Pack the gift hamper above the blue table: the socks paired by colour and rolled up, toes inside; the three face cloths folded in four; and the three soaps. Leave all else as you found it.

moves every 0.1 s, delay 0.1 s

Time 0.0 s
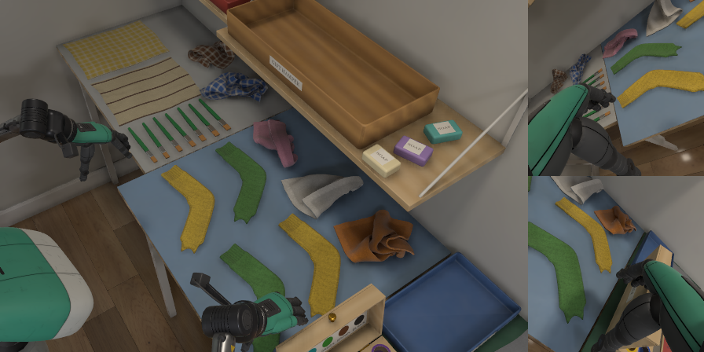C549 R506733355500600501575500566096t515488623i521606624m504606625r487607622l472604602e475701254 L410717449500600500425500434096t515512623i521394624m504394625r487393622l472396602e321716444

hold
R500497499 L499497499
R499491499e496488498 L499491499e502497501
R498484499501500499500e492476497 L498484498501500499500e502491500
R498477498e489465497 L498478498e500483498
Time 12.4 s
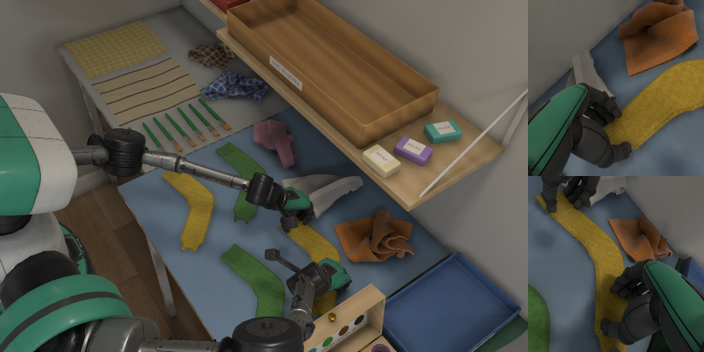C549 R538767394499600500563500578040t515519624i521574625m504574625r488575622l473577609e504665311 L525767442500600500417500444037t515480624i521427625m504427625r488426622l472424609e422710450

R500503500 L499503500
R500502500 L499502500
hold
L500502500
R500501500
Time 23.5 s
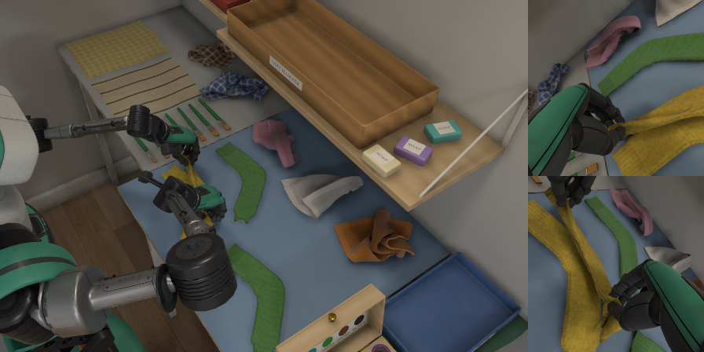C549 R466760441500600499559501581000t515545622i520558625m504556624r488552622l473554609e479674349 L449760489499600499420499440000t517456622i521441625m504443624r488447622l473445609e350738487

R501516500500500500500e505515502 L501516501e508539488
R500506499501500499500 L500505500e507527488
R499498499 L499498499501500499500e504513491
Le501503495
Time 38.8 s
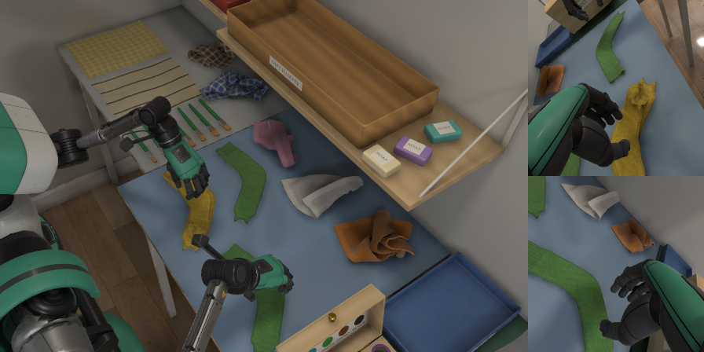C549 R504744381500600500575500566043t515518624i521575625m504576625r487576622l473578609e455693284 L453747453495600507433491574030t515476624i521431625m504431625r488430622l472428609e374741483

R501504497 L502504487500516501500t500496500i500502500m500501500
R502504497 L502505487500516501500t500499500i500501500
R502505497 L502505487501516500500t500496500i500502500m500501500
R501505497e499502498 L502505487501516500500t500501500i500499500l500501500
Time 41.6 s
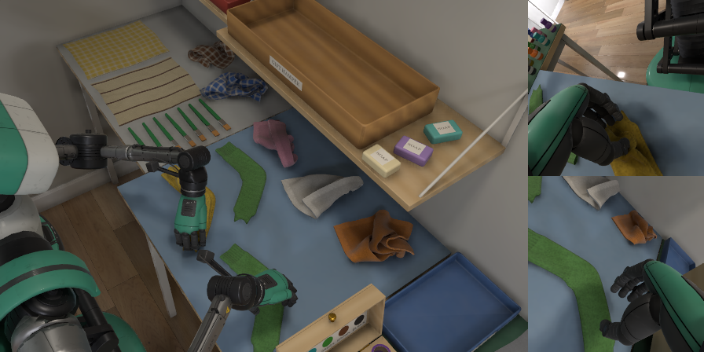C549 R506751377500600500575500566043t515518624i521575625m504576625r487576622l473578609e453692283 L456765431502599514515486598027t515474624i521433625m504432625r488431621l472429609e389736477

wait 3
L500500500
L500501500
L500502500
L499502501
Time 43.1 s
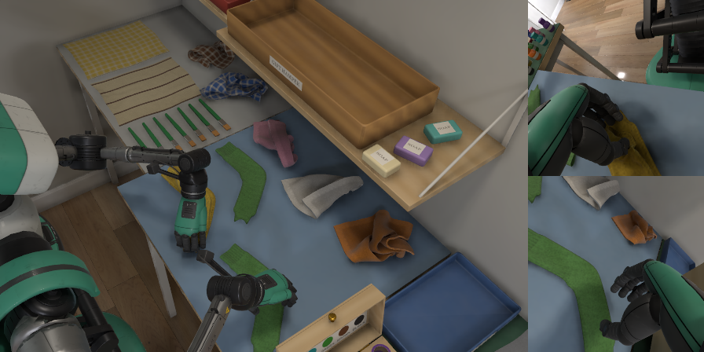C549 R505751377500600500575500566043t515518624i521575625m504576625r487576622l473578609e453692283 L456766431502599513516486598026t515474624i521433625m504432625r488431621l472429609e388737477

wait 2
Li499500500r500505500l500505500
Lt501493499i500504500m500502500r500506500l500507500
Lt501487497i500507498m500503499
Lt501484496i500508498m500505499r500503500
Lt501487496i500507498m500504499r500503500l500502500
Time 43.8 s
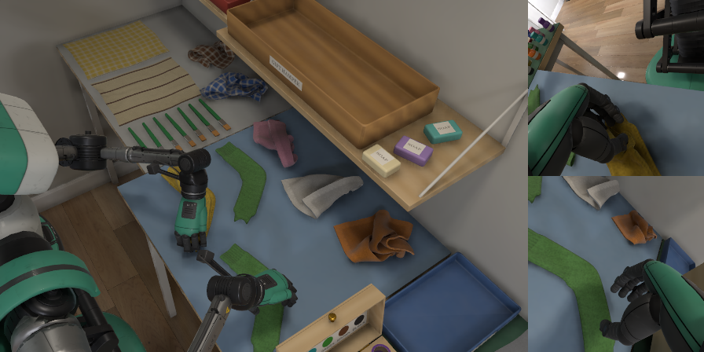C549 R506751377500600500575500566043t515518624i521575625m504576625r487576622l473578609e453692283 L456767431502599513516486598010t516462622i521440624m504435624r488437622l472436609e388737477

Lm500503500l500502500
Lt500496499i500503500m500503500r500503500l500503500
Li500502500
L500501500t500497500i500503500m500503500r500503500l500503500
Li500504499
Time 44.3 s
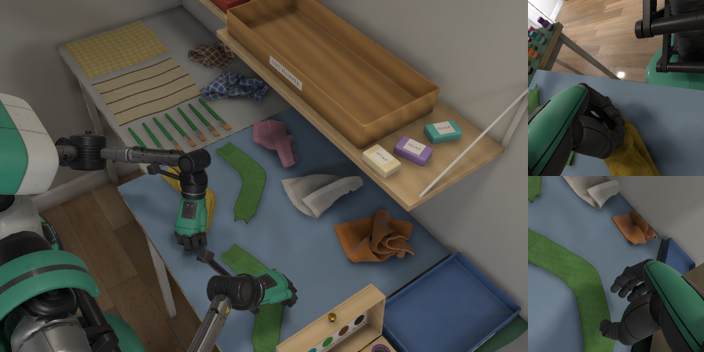C549 R506751377500600500575500566043t515518624i521575625m504576625r487576622l473578609e453692283 L456767431502599514516486598000t516455620i521445624m504441624r488442622l472440609e388737477

Lt500496499m500503499r500503500l500503500
Li499505499l500503500
Lt501495499m500502500r500502500
hold
L500501500t501494498i500505498m500502500r500502500l500501500
Li500506498m500502500r500502500l500502500
Lt501494498
Lm500501500r500501500
Lt501493498i500506498m500501500r500501500
L500499500499500500500i500507498l500501500
L500496501496500501500t501493497m500502500r500501500
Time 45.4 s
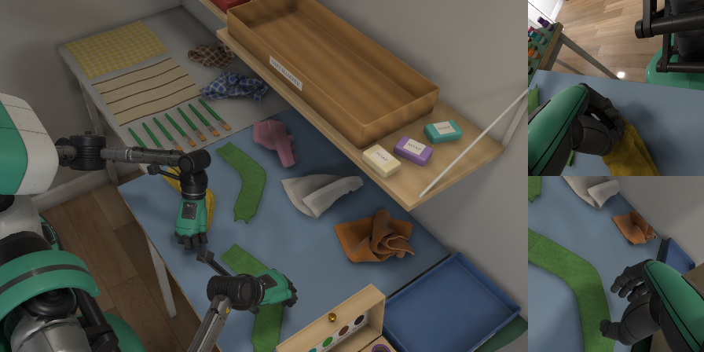C549 R506751377500600500575500566043t515518624i521575625m504576625r487576622l473578609e453692283 L456767431502599514516486598000t515454621i521446624m504445624r488447622l472445609e388737477

L500492502493499501500t501493497r500502500l501501500
L500488503490499502500t501492497i499508497l501501500
L500488504489500502500m500502499l500501500
L501490505488500502500l500501500
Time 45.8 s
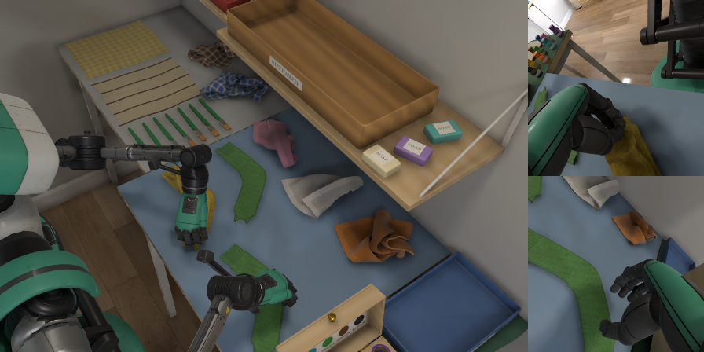C549 R506751377500600500575500566043t515518624i521575625m504576625r487576622l473578609e453692283 L456764432500600502515498599000t515454621i521445625m504446624r488449622l473447609e387737477

L501492506488500502500
L500494505490500502500t500504503i500503501m500502502r500504500l500504500
hold
Lt500501502i500506500m500503501
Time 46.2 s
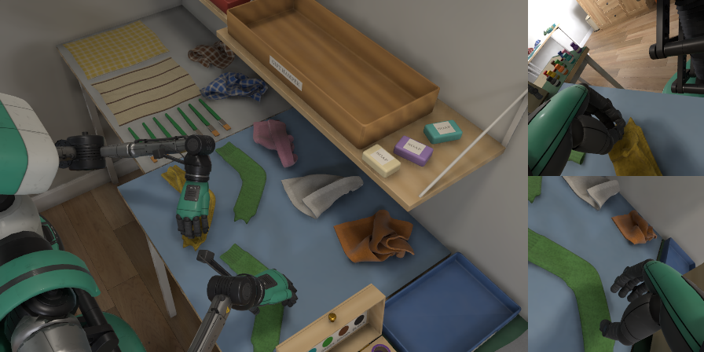C549 R506751377500600500575500566043t515518624i521575625m504576625r487576622l473578609e453692283 L456761433498599487515513598000t515456623i521445626m504448625r488451622l472449610e387738477

Lt500497501i500507498m500506500
Lt500496500
Lt501495499m500502499
Lt502485495i499508497m501504497
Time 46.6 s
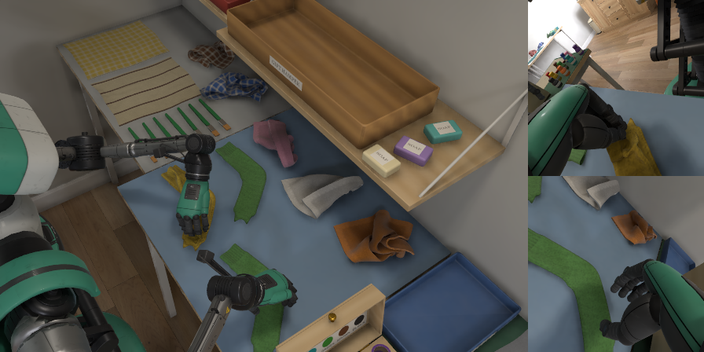C549 R506751377500600500575500566043t515518624i521575625m504576625r487576622l473578609e453692283 L456761433498599487515513598000t514459626i522451625m504452626r488453622l472451609e387738477

Lt502479493i498511496m501506497
Lt503477492i498512495m501507497
Lt503478492
hold
hold
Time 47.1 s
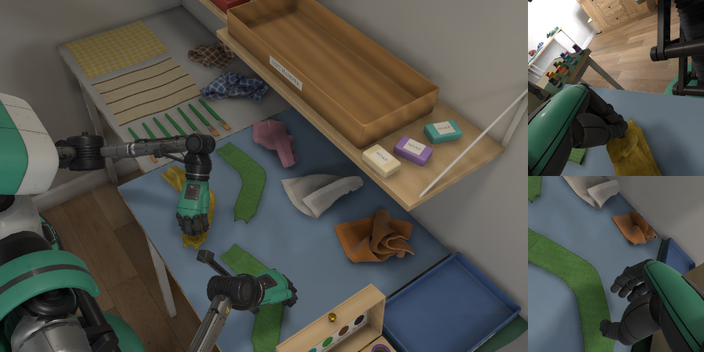C549 R506751377500600500575500566043t515518624i521575625m504576625r487576622l473578609e453692283 L456761433498599487515513598000t515455625i524450626m504452626r488453622l472451609e387738477

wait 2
Lt502483494i496511496m500505497r500499500l500499500
L500500500501500500500t501489496i497507497m500503498
L500500499502500499500t501502499i498498500m500495500r500493500l499494500
L500499498503500499500t501500499i499500500m500499499r500498500l500498500
L500499498504500500500t501504499i500494500m500494499r500494500l499494500
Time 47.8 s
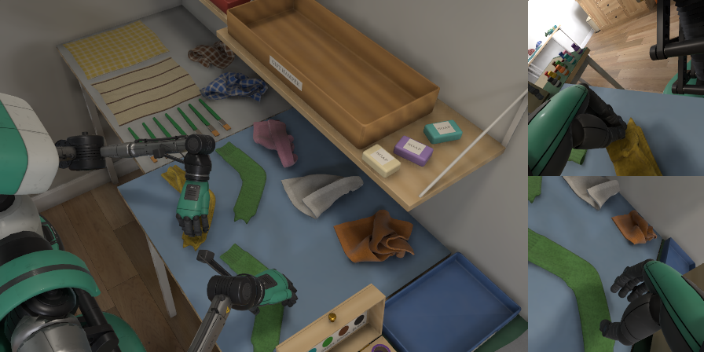C549 R506751377500600500575500566043t515518624i521575625m504576625r487576622l473578609e453692283 L456761433499599489515511598000t514458625i521450625m504449626r488449622l472448609e387738477

L500500498504500500500t501500499i500497500m500498499r500498500l501498500
L500500498503500499500t501505499i500493499m500493500r500493500l501494500
L500500498503500499500t501502500i500497500m500498501r500497500l501497500
L499499498503500499500t501507500i500493500m500493500r500493500l500494500
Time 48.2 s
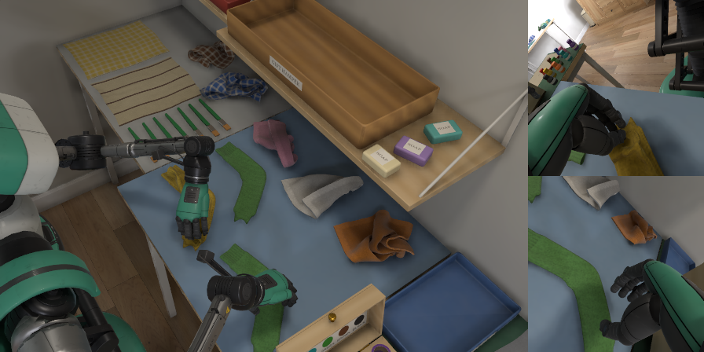C549 R506751377500600500575500566043t515518624i521575625m504576625r487576622l473578609e453692283 L457761433499600494515506599002t515461624i521445625m504444625r488444622l473443609e387737477

L499499498503500500500t500504500i500497500m500497500r500497500
L500500499504500500500t500508500i500493500m500492500r500492500l500493500
L501500498504500499500t500503500i500498500m500498500r500498500l500497500
L500500498503500499500t500507500i500493500m500494500r500494500l500493500
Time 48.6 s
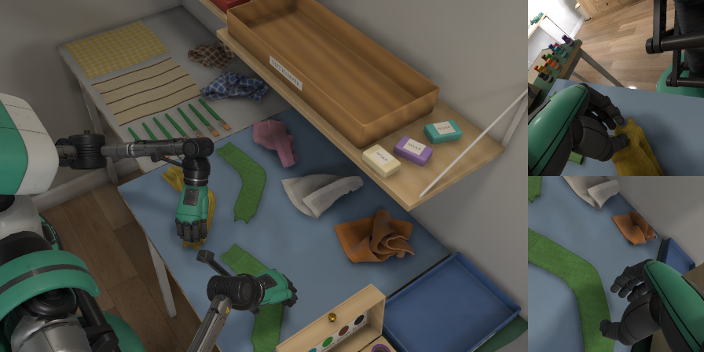C549 R506751377500600500575500566043t515518624i521575625m504576625r487576622l473578609e453692283 L456761432500600499515501599015t515468624i521438625m504438625r488437622l473436609e388737477

L499500498503500499500t500502500i500497500m500498500r500498500l500497500
L500500498503500500500t500507500i500493500m500493500r500493500l500493500
L500500498503500500500t500502500i500498500m500498500r500498500l500498500
L500500498503500499500t500507500i500493500m500493500r500493500l500493500
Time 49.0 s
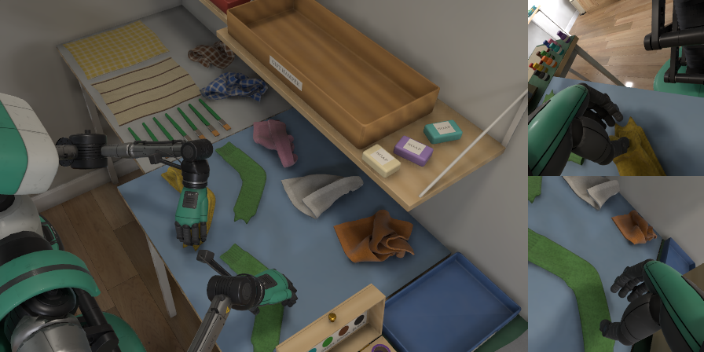C549 R506751377500600500575500566043t515518624i521575625m504576625r487576622l473578609e453692283 L457761431500600504515496599027t515474624i521432625m504432625r488432622l473430610e389736477

L500499499504500499500t500503500i500498500m500498500r500498500l500498500
L500499499t500507500i500493500m500493500r500493500l500493500
L500500499502500500500t500511500i500490500m500489500r500489500l500490500
Lt500512500i500488500m500488500r500488500l500488500
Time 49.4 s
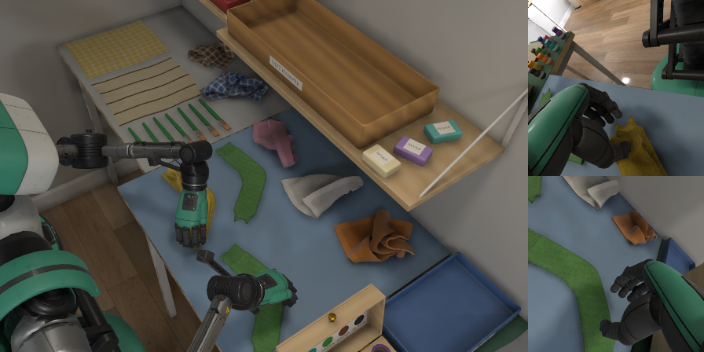C549 R506751377500600500575500566043t515518624i521575625m504576625r487576622l473578609e453692283 L457761431501600508515492599043t515482624i521424625m504424625r488423622l472421610e390735477

hold
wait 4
L499499500
hold
hold
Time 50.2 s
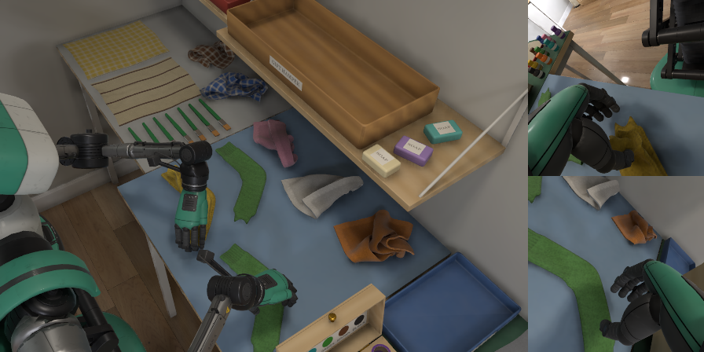C549 R506751377500600500575500566043t515518624i521575625m504576625r487576622l473578609e453692283 L457761431501600509515491598059t515490624i521416625m504416625r488416622l472413610e390735477

hold
L500504501
L500507501
L500509500
L500509500
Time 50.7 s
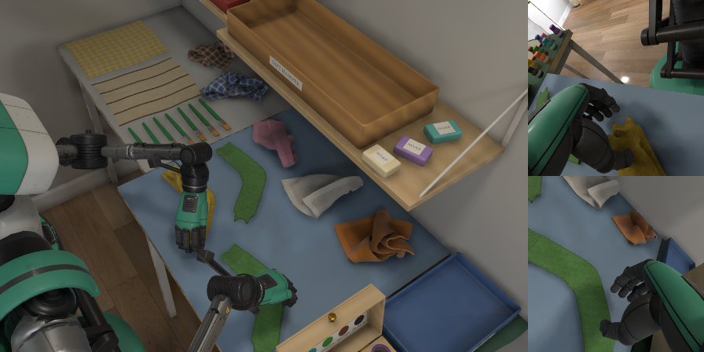C549 R506751377500600500575500566043t515518624i521575625m504576625r487576622l473578609e453692283 L457763431501600509515491598059t515490624i521416625m504416625r488416622l472413610e389736477

L500509500
L500508500500501499500
L500505500
L500502500500500500500
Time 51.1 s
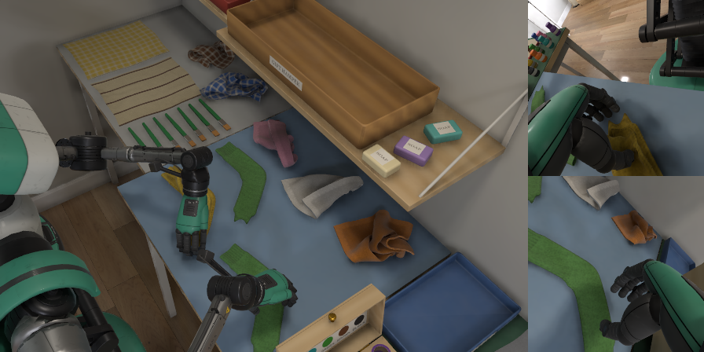C549 R506751377500600500575500566043t515518624i521575625m504576625r487576622l473578609e453692283 L457766431502600509516491598059t515490624i521416625m504416625r488416622l472413610e388737477

hold
hold
hold
Lm500499500
hold
L499501500
hold
L500501500i500499500
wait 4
L500502500
hold
L500501500
hold
Li500498501
hold
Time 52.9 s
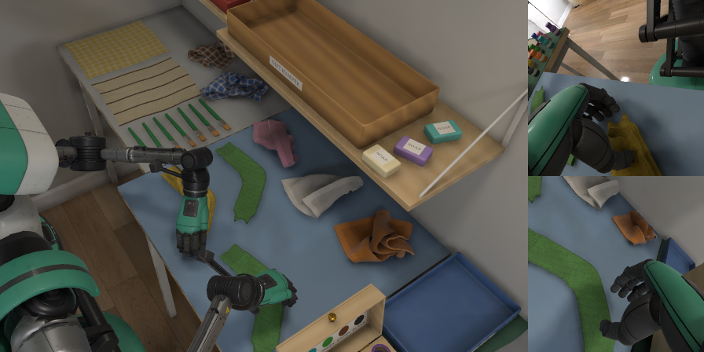C549 R506751377500600500575500566043t515518624i521575625m504576625r487576622l473578609e453692283 L457766431501600508516492598060t515490624i521416626m504415625r488416622l472413610e388737477

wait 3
L500502500t500498500i500500499m500503500r500502500l500501500
L500503501t500496500i500499499m500501500r500505500l500505500
L500503502502499500500t501490500i500503500m500502500
Lt501488499i500506500m500503500r500504500l500504499
L500502503502500499500t501485498i500509499m500505499r500503500l500503499
L500503504502500499500t500490499i500509500m500505500r500504500l500503500
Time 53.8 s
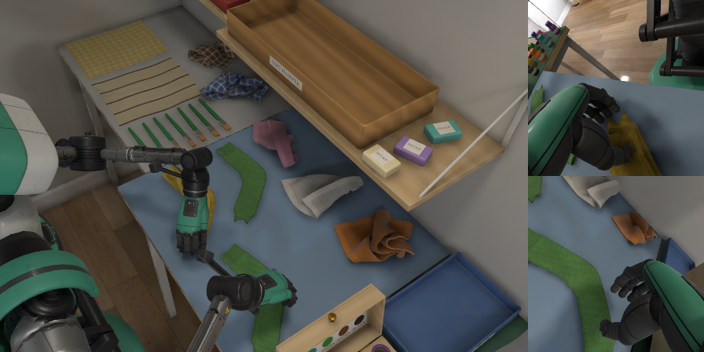C549 R505751377500600500575500566043t515518624i521575625m504576625r487576622l473578609e453692283 L457766431501600509515491598046t516479624i521418625m504419625r488421622l473419609e388737477

L500502504502500500500t500490498i500509499m500506499r500505500l500504500
L500502503502500500500t500495500i500507500m500505500r500505500l500505500
L501502503502500500500t500493499i500509500m500506500r500505500l500506500
L501502503502500500500t500497500i500505500r500505500l500505500
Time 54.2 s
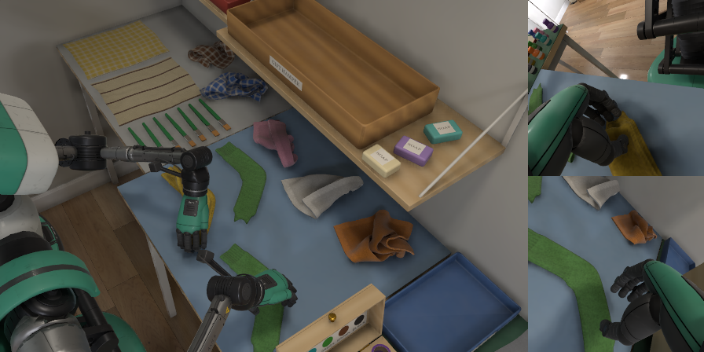C549 R506751377500600500575500566043t515518624i521575625m504576625r487576622l473578609e453692283 L457767432502599511515489598028t516469622i521427625m504426624r488427622l473425609e388737477

L500502503503500500500t500493498i500507499m500505499r500505500l500505500
L500502503503500499500t501492498i500507499m500505499r500505500l500504500
Lt500495499l500503500
Lt500499500i500502500m500503500r500503500l500503500
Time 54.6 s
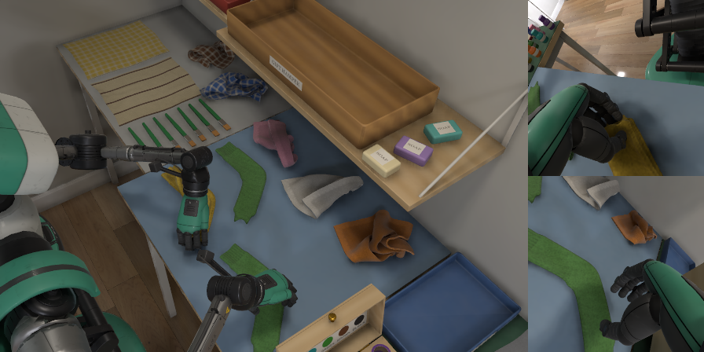C549 R506751377500600500575500566043t515518624i521575625m504576625r487576622l473578609e453692283 L457767434502599514515486598012t516461621i521435624m504432624r488433622l472431609e388736477

Lt499503502r500503500l500503500
Lt499505502i500499501m500501501l500503500
Lt499505502i500498501r500502500
Lt500504501r500502500l500502500
Lt500503501r500502500l500502500
Lt500503501
hold
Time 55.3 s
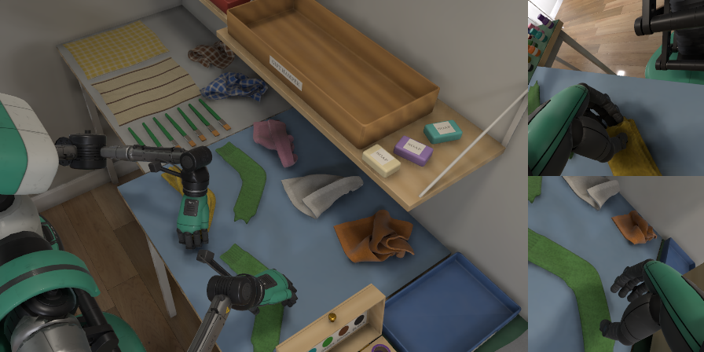C549 R506751377500600500575500566043t515518624i521575625m504576625r487576622l473578609e453692283 L457767434503599514515486598018t515468624i521436624m504434625r488438622l472436609e388736477

hold
Lt500501500
hold
Lt500496499i500500501m500501500
Lt501489497i500503500m500503500
L500502501t502482494i499507498m500505499
Lt502484494i499508497m500505498r500502500l500501500
L500502502i500507498m500504499l500502500
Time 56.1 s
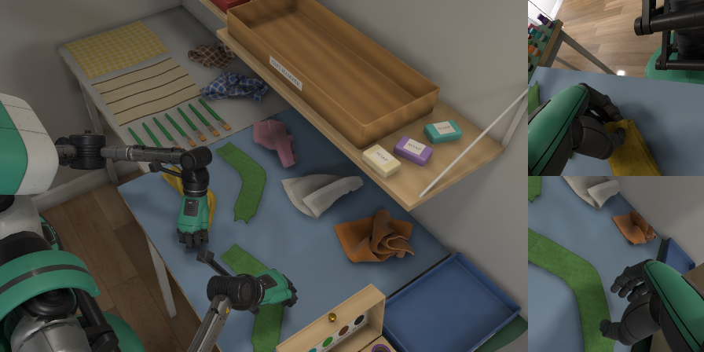C549 R506751377500600500575500566043t515518624i521575625m504576625r487576622l473578609e453692283 L457767434502599514515486598003t516457620i520440623m504438624r488439622l472437609e388736477

hold
L500502502t501492497
Lt501491497m500503499r500501500l500501500
Li499507498r500502500l500502500
Lt501490496m500504499
L500502501
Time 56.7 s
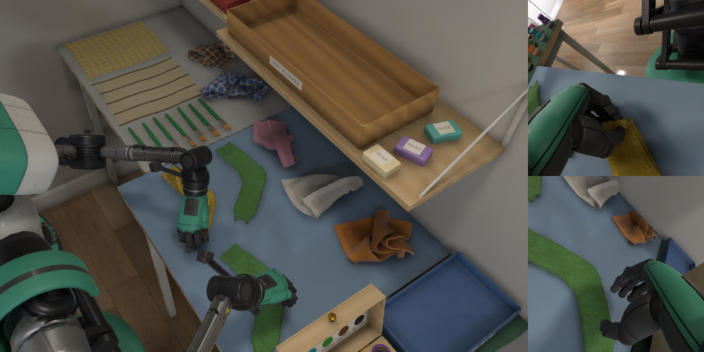C549 R505751377500600500575500566043t515518624i521575625m504576625r487576622l473578609e453692283 L457767434503599514515486598002t516456621i521440624m504440624r488442622l472440609e388736478

Li500508498
hold
Lr500501500
Lt501489496l500501500
L500501502499500500500m500504499
L500498502497500501500i499509498
L501494503493500502500r500501500l500501500
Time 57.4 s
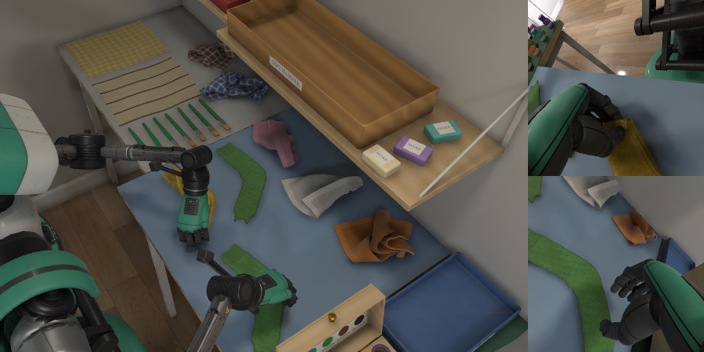C549 R506751377500600500575500566043t515518624i521575625m504576625r487576622l473578609e453692283 L457767435502599512515488598001t516456621i521440625m504441624r488443622l472441609e388737478

L501490503490500502500t501488495i500510497m500505498
L500489503489500502500r500502500l500501500
L500490504488500502500l500501500
L501492505488500502500
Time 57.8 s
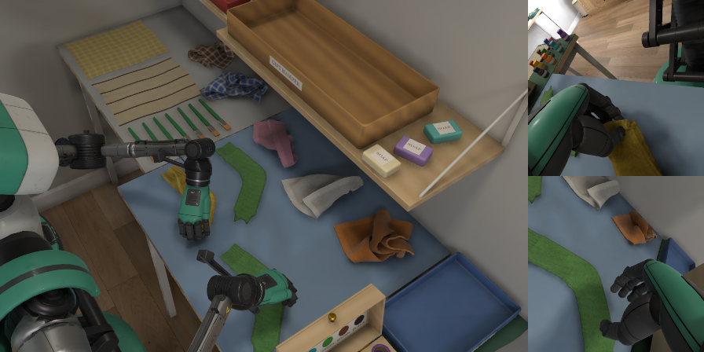C549 R506751377500600500575500566043t515518624i521575625m504576625r487576622l473578609e453692283 L457763435499600496515504599000t516456622i522440625m503441624r488445622l472442609e387737478

L501493506488500502500
L501494506488500502500
L501495506488500502500
L501497506489500502500
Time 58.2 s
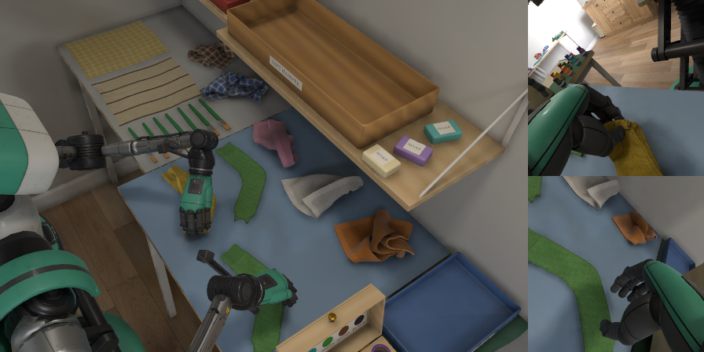C549 R506751377500600500575500566043t515518624i521575625m504576625r487576622l473578609e453692283 L458760437497598478515522596000t516456621i522440625m503442624r488445622l472443609e387738477

L501498505491500502500t501488495
L501499503495500501500
Li499510497
hold
